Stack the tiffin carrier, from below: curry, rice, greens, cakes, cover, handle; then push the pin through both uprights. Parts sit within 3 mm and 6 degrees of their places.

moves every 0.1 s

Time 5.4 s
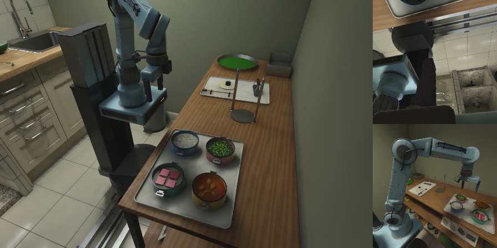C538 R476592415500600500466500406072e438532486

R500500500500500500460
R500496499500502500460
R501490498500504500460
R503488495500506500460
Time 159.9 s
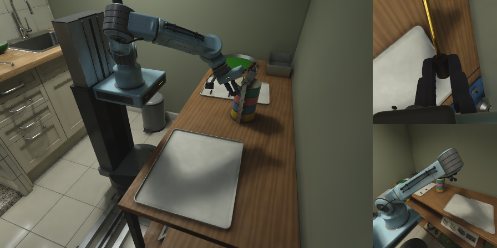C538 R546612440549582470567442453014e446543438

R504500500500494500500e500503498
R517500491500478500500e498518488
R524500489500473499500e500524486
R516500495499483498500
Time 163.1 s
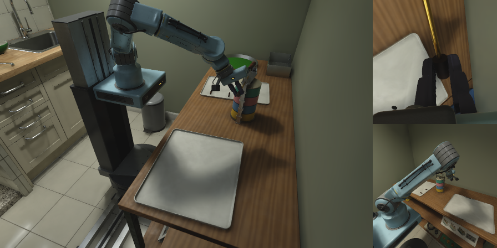C538 R550612439553582476572442462014e449537444

R484500514500521501500e506481518
R499500503500502500500
R511499494500485500500
R510500494500486500500
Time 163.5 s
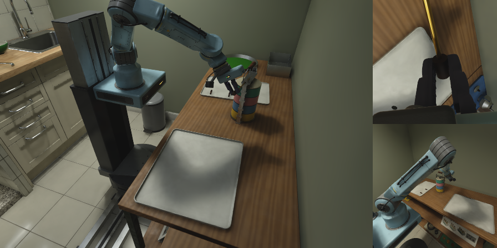C538 R549612441551582473570443458014e450535446

hold
hold
hold
R508500498500490499500
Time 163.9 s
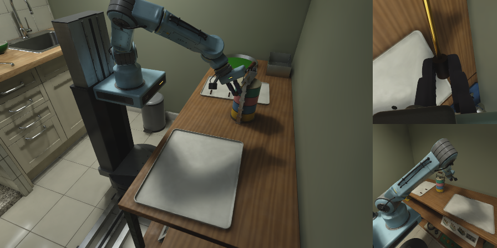C538 R550612440552582475572443461014e450536445

R516499495500480499500
R509500498500489500500
R494500505500508500500e500494505
R483499511500521500500e501481515
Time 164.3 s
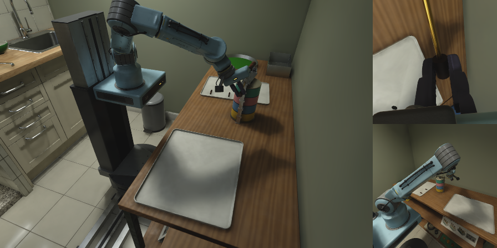C538 R552612439554582481575442468014e450539442

R481500514500525501500e505477520
R485500513500520501500
R500500503500500500500
R514500493499481500500e495519483
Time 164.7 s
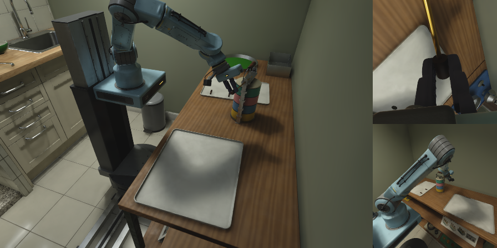C538 R548612442549582470567442453014e451533447

R520500490500475500500e495528476
R519499493500477499500
R506499500499494499500
R489500507500513500500e500489508
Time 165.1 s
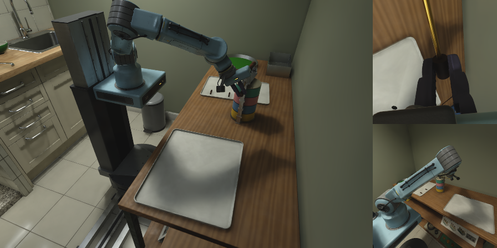C538 R554612439555582483577443472014e450541441

R482499513500523500500e502481515
R480500515500526500500e506478520
R491500509500512501500
R507500497500490501500e498509492
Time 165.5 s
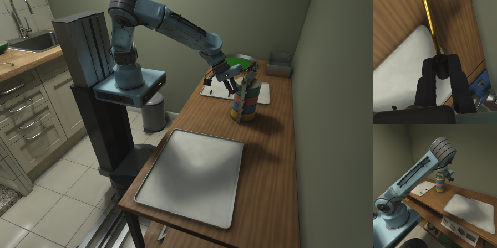C538 R547612443548582468565442451014e451534447

R518500490500477500500e494524479
R520500491500475499500e496528478
R512499496500485499500e498520486
R497500504500505499500e498504497
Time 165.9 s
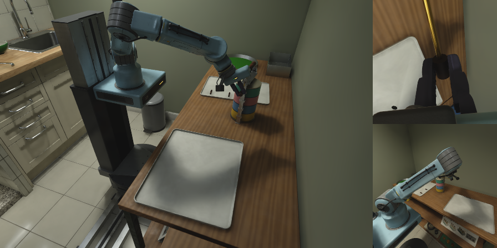C538 R554612439555582484577443473014e449544439

R484499511500521500500e500487509
R480499515499526500500e505478517
R486500512500519500500
R502500501500497500500
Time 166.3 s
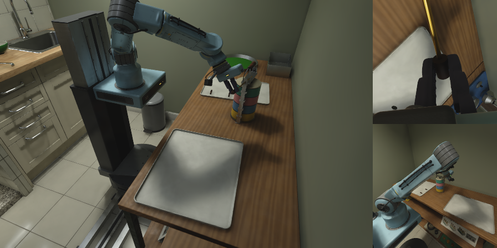C538 R547612443548581467565442450014e450538443

R515500492500480500500
R520500491500475500500
R516499494500480499500e499522485
R502500501500498499500e498507495
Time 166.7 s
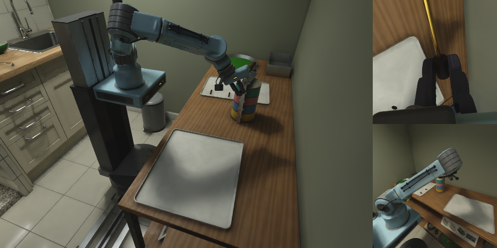C538 R554612440555582484577443472014e449546438

R487500508500517500500e500488508
R481499514499526501500e505477517
R484500514499523500500
R497500505500504500500
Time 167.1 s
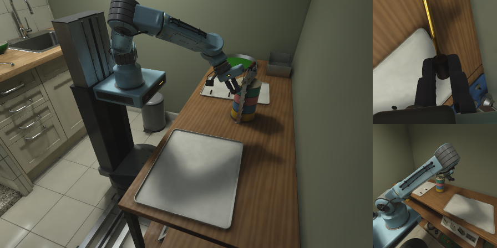C538 R548612443548581468565442451014e450539443

R512500495500484500500
R519500490500474500500
R519499493500476499500
R505499500500494499500
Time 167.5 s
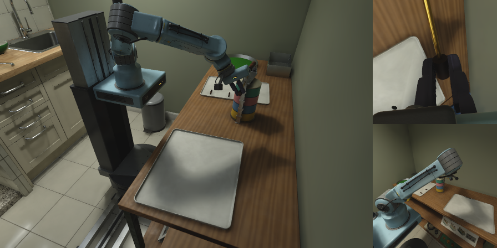C538 R553612440554582481576443469014e449545438

R489500507500514500500e500487508
R482499513499524500500e504479516
R482500514500525500500e507479518
R494500507500508500500e504492507
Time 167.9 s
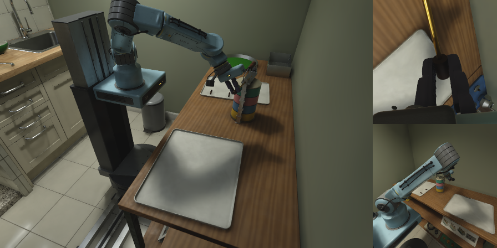C538 R548612444548581468565442451014e450538443

R509500496500486501500e498509492
R517501490500476500500e496521484
R520500491500475499500e498521486
R508499498499490499500e500507496
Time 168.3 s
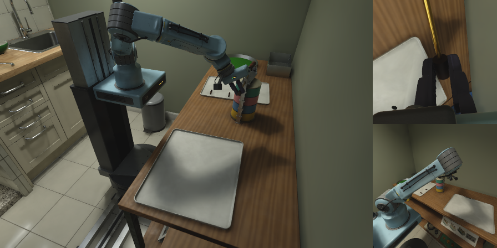C538 R554612441554582483577443471014e449545439

R492499505499511500500e501489507
R482499511500524500500e504478516
R481500514500527500500e507477520
R491500508500513500500
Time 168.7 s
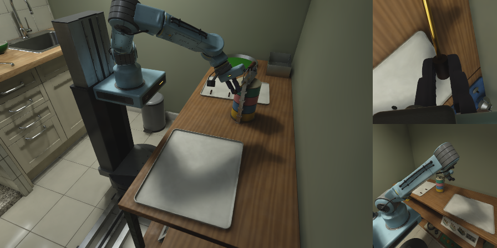C538 R549612444549581469566442452014e451538444

R506500497500491501500
R517500491500477500500
R520500491500473499500
Re501505496
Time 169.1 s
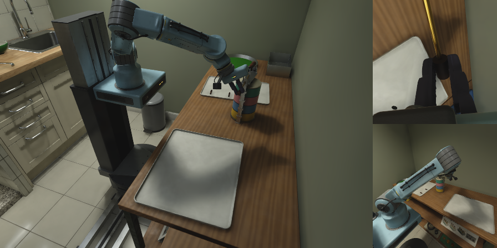C538 R554612441554582482577443470014e450544439

R496499504500506499500
R485499509499520500500
R482500513500525501500
R487500512500520501500
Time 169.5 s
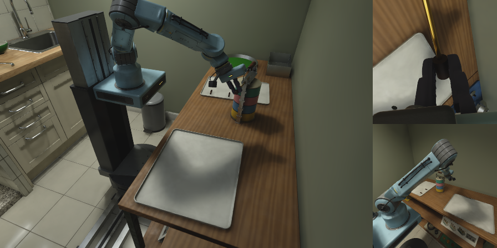C538 R550612444550582471568442455014e452535447

R501500502500500500500
R513500493500481500500
R518500491500475500500
R517499494500478499500e499516488
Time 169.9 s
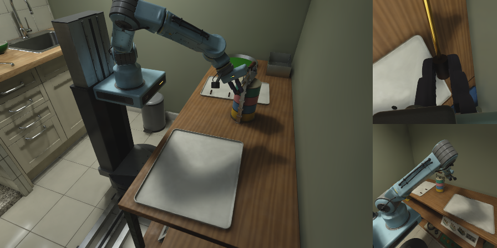C538 R553612442553582479575443467014e451538444

R504499500500494499500e502497503
R491500506500513499500e504480517
R484499511500523500500e507474524
R482500514500526501500e509477525
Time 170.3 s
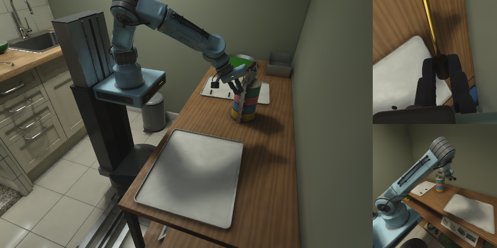C538 R551612443552582474570442459014e453533449

R492500508500512501500
R506500498500490500500
R516500492500478500500
R518499492500475499500
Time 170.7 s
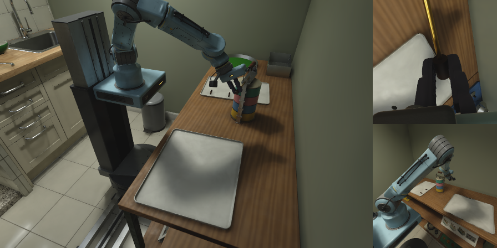C538 R552612443552582476573443462014e453533448

R512499496500483499500
R499500502500502499500
R487500509500518500500e505480519
R483500513500525501500e508476526
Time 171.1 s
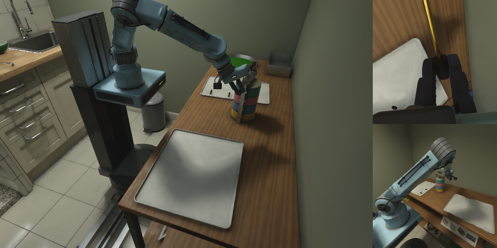C538 R552612443553582477573442463014e453533449

R485500512500523501500e509481523
R498500504499504500500e503496505
R510499495499486500500
R509500494500486500500
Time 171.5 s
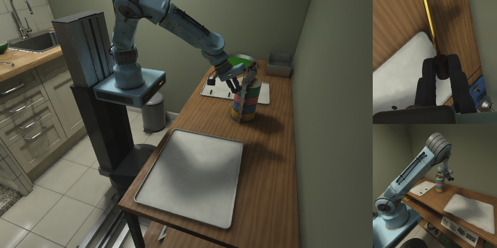C538 R551612444550582472570443457014e454531451

hold
hold
hold
R500500500500499500500
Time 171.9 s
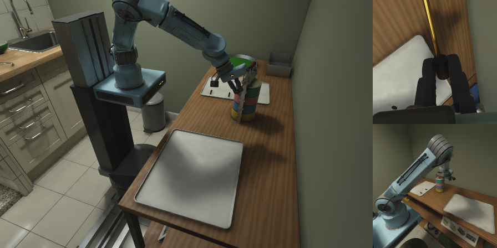C538 R552612444552582475572442461014e454532450

R500501500500499500510
R499501500500500500508
R499500500
hold
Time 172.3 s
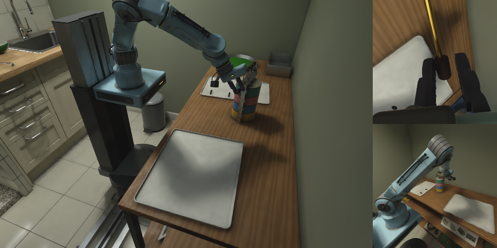C538 R552612444552582475572442461022e454532450

hold
R499501498
R498501497
R498501496
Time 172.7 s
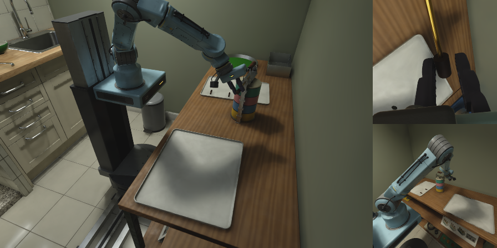C538 R551612443552582475572442461022e453532450

R498500496
R499500497
hold
hold
R500500500500500500477
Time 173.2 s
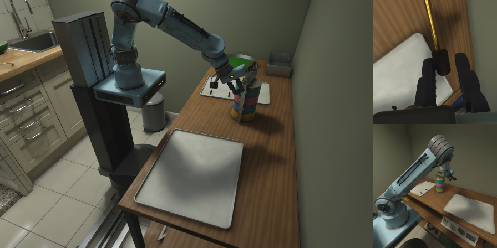C538 R551612442552582475572442461022e453532450

hold
hold
hold
hold
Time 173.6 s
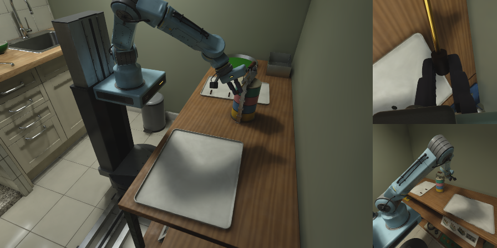C538 R551612442552582475572442461015e453532450

hold
hold
hold
R508500498500490500500
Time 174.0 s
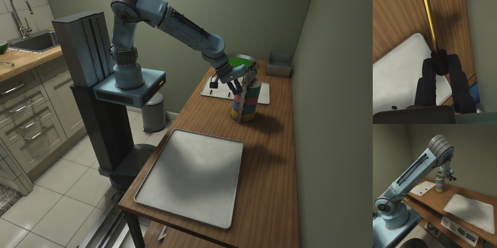C538 R551612442552582475572442461014e453532450

R516500495500481500500
R510500498500489500500
R496500505500507500500
R485499510499520500500e505477522
